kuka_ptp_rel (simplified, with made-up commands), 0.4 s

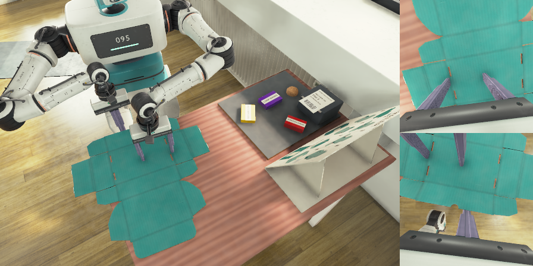R joints 79 35 -86 141 71 -96 100, 302 -98 757, 20 4 -98, 8 -100 -3, 0. L joints 95 12 -100 88 95 -82 75, 451 4 755, 1 0 -100, 0 -100 0, 100. Torso joints 207. Base. Camera 1029 -5 1608, -57 18 -80, 33 94 -3

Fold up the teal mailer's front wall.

R: PTP_REL {A1 -0.73, A2 12.86, A3 9.50, A4 -4.80, A5 13.39, A6 10.09, A7 -18.87}
L: PTP_REL {A1 0.01, A2 -0.11, A3 0.02, A4 -0.07, A5 0.01, A6 -0.04, A7 0.04}
L: GRIP(100.0)
